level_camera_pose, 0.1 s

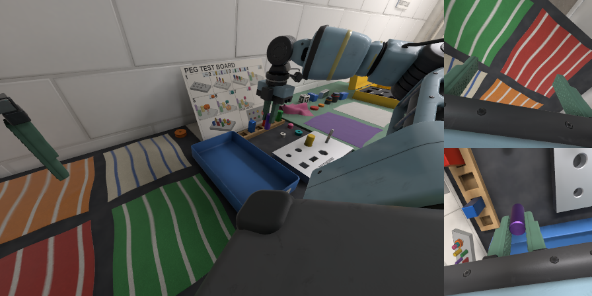R 170 250 509, 0 100 1, 57 1 -82, 20. L -230 128 80, 0 100 0, -58 0 -81, 110. Base. Head -54 37. Camera 368, 0 60 80, 100 0 0
R542562377500600501557501418020 L442532270500600500442500419110 B500500500 E500500

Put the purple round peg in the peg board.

R552562371500600501556501417000 E501500
